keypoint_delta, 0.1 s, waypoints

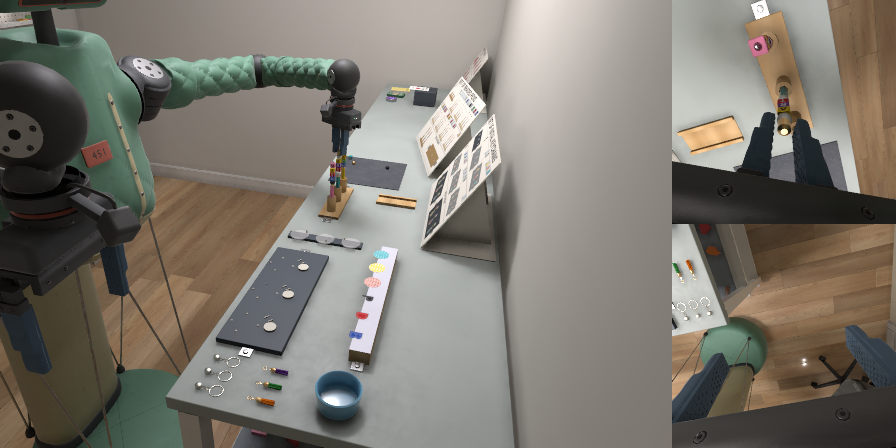R -244 335 386, 0 100 0, -23 0 -97, 110. L 32 491 1333, -1 100 0, -71 -1 70, 19. Base. Camera 1526, 2 48 87, 100 -4 0

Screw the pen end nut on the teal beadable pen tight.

R500500501500499499500499499 L500499500491501484509501516 B500500500
